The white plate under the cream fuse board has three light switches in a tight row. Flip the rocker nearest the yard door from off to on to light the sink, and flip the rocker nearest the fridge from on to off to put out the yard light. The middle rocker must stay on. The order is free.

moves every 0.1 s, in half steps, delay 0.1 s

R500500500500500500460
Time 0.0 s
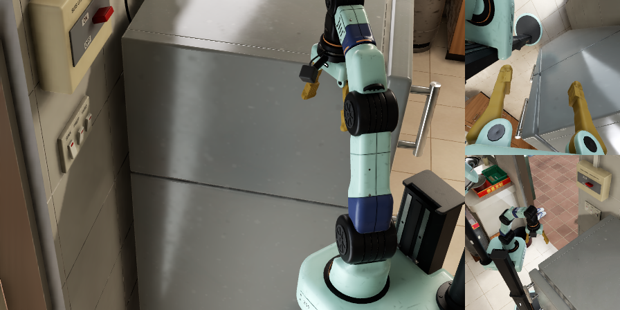C540 R555698526500600500445500584100e564666483

R483506499500502507460
R458514498499504520460
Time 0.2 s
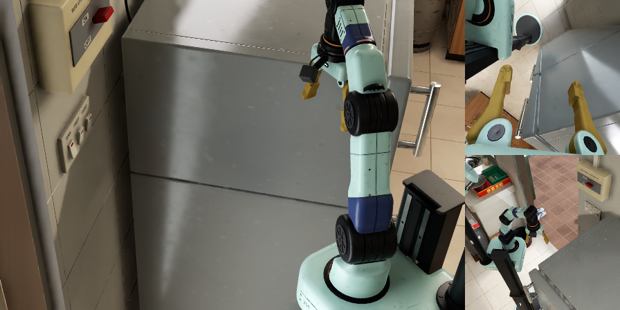C540 R555698526500600500445500584100e564666483

R437520498497506528500
R424522497497510533500
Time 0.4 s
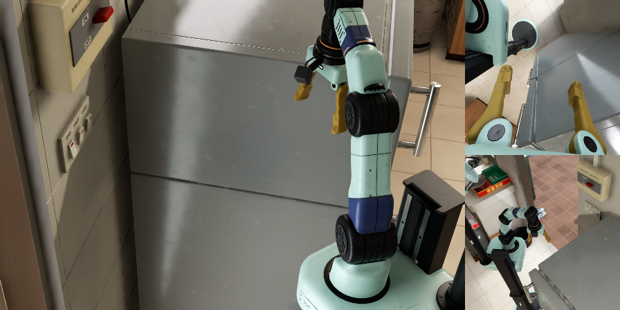C540 R550700526492600500447496585098e564665482

R420522497495512537460
R419520496496512538460
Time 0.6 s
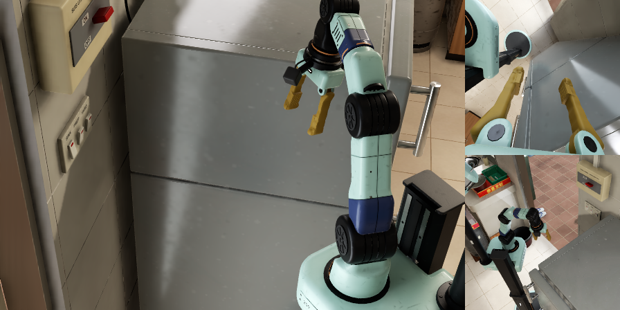C540 R540703526477597499452490587050e564665480

R420518497493512538460
R421516496493512538464
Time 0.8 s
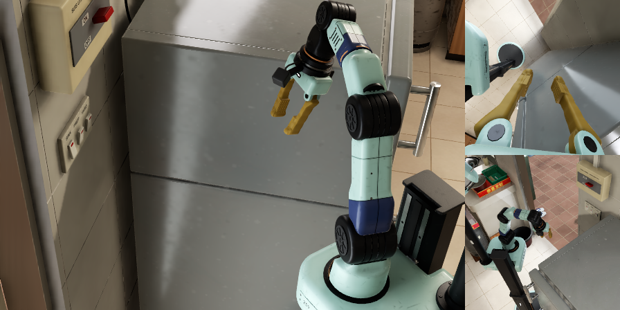C540 R533705525468595498456486589023e564664480

R420516497493512538500
R418518498492512536500
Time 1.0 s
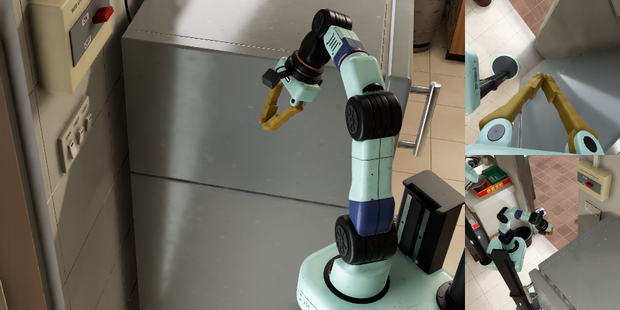C540 R525707525456590498462484591000e564664479

R418518498491512537500
R418516498491514537500
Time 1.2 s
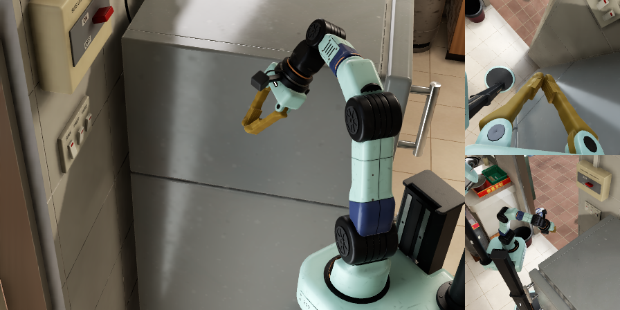C540 R517709525445583497467482593000e564664478

R418516498490514535500
R415516498490514535500
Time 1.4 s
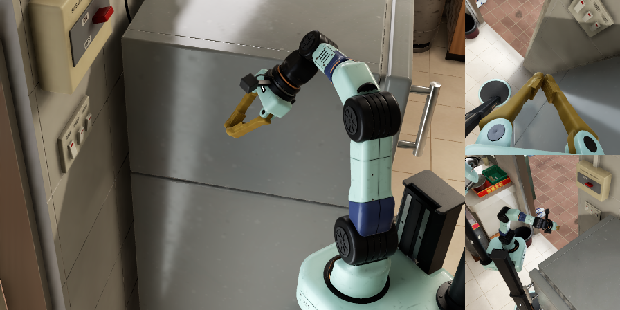C540 R506711525432574497476482595000e563664479

R413514499490514535500
R413514499491516534500
